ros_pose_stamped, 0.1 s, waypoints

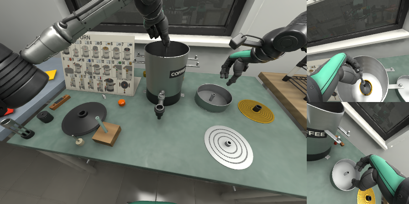R 592 -278 909, 3 -1 -100, 100 -4 3, 32, tips 15 23 124, 24 70 125, 6 70 125, -10 40 66, -21 39 60. L 686 -32 1013, 15 -38 -91, -98 -18 -8, 1, tips 15 -38 124, 23 -53 125, 7 -55 125, -10 -43 56, -22 -42 51. Base. Head 2 30. Camera 210 3 1167, 69 3 -72, 3 -100 -1
right_pose: {position: {x: 0.5916, y: -0.2780, z: 0.9086}, orientation: {x: 0.721, y: 0.693, z: 0.007, w: 0.011}}
right_gripper: {position: 0.0317}
right_thumb: {thumb_x: 0.0151, thumb_y: 0.0233, thumb_z: 0.1240}
right_index: {index_x: 0.0237, index_y: 0.0700, index_z: 0.1249}
right_middle: {middle_x: 0.0060, middle_y: 0.0699, middle_z: 0.1252}
right_ring: {ring_x: -0.0100, ring_y: 0.0400, ring_z: 0.0658}
right_little: {little_x: -0.0215, little_y: 0.0391, little_z: 0.0600}
left_pose: {position: {x: 0.6858, y: -0.0321, z: 1.0134}, orientation: {x: 0.745, y: -0.633, z: 0.185, w: 0.101}}
left_gripper: {position: 0.0006}
left_thumb: {thumb_x: 0.0155, thumb_y: -0.0385, thumb_z: 0.1237}
left_index: {index_x: 0.0233, index_y: -0.0527, index_z: 0.1255}
left_middle: {middle_x: 0.0070, middle_y: -0.0555, middle_z: 0.1251}
left_ring: {ring_x: -0.0102, ring_y: -0.0429, ring_z: 0.0556}
left_little: {little_x: -0.0219, little_y: -0.0419, little_z: 0.0511}
base: {forward: 0.0000, left: 0.0000, turn_left: 0.000}
head: {pan: 0.036, tilt: 0.531}

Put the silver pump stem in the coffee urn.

right_pose: {position: {x: 0.5915, y: -0.2779, z: 0.9088}, orientation: {x: 0.721, y: 0.693, z: 0.007, w: 0.011}}
right_thumb: {thumb_x: 0.0153, thumb_y: 0.0232, thumb_z: 0.1240}
right_index: {index_x: 0.0236, index_y: 0.0701, index_z: 0.1249}
right_middle: {middle_x: 0.0060, middle_y: 0.0702, middle_z: 0.1251}
right_ring: {ring_x: -0.0101, ring_y: 0.0402, ring_z: 0.0666}
right_little: {little_x: -0.0209, little_y: 0.0393, little_z: 0.0591}
left_pose: {position: {x: 0.6860, y: -0.0319, z: 1.0135}, orientation: {x: 0.745, y: -0.633, z: 0.185, w: 0.101}}
left_gripper: {position: 0.0000}
left_thumb: {thumb_x: 0.0136, thumb_y: -0.0466, thumb_z: 0.1208}
left_index: {index_x: 0.0231, index_y: -0.0522, index_z: 0.1253}
left_middle: {middle_x: 0.0058, middle_y: -0.0496, middle_z: 0.1229}
left_ring: {ring_x: -0.0105, ring_y: -0.0428, ring_z: 0.0556}
left_little: {little_x: -0.0214, little_y: -0.0414, little_z: 0.0516}
base: {forward: 0.0004, left: 0.0008, turn_left: 0.001}
